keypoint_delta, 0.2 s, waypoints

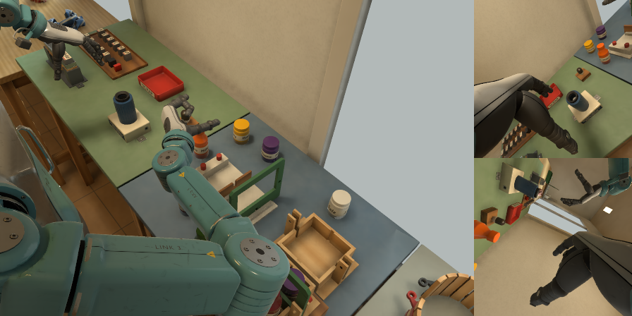R -83 582 673, 58 23 78, -75 -23 62, 59, tips 15 -6 124, 16 94 125, 6 44 74. L -410 582 833, 0 100 0, -80 0 -60, 96, tips 15 12 123, 21 -106 124, 4 -106 125. Base. Camera 831, 1 75 67, 100 -1 0

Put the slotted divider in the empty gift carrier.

R492516504499502494528512482t500512500i500487500m500500500 L500500500 B500500500
